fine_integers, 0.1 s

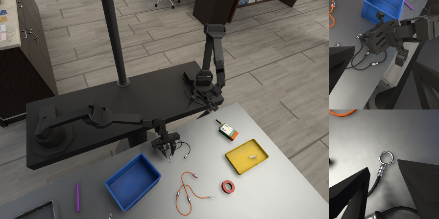R 393 81 849, 61 -1 -79, 0 -100 1, 33. L 293 242 1033, 26 -81 -53, -89 -42 20, 66. Camera 644 -120 1750, -49 27 -83, 40 91 7
39261,8109,84949,29660,25,10156,3300,29332,24188,103288,19953,-11176,9312,6600

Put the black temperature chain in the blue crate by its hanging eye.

39729,8458,83697,29523,287,10489,3299,29339,24193,103280,19957,-11172,9316,6600
